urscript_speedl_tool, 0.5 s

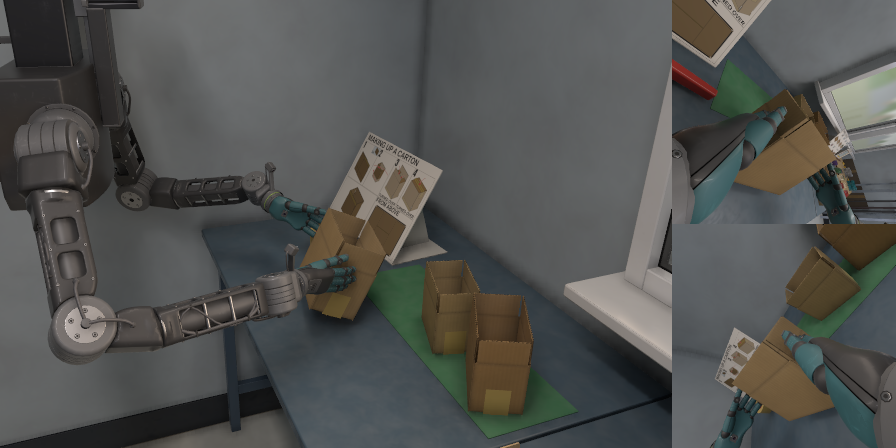R -50 653 1272, -21 0 98, 89 42 19, 30, tips 55 104 74, 27 143 97, 4 156 99, -18 145 98. L -82 656 1443, 12 -1 -99, -90 -42 -11, 31, tips 56 -104 74, 27 -143 97, 4 -156 98, -17 -147 96. Base. Camera 1652, 0 41 91, 100 -1 0

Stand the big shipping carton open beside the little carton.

speedl(in_tool([-0.039, 0.086, 0.037, 0.11, -0.07, -0.66]), a=5) # right
rq_move(214) # right
set_thumb([0.000, 0.000, 0.000]) # right
set_index([0.000, 0.000, 0.000]) # right
set_middle([0.000, -0.002, 0.002]) # right
set_ring([0.000, 0.000, 0.000]) # right
speedl(in_tool([-0.049, -0.062, -0.048, 0.10, -0.02, 0.64]), a=5) # left
rq_move(216) # left
set_thumb([0.000, 0.000, 0.000]) # left
set_index([0.000, 0.000, 0.000]) # left
set_middle([0.001, 0.007, 0.006]) # left
set_ring([0.000, 0.000, 0.000]) # left
set_base([0.000, 0.000, 0.000])
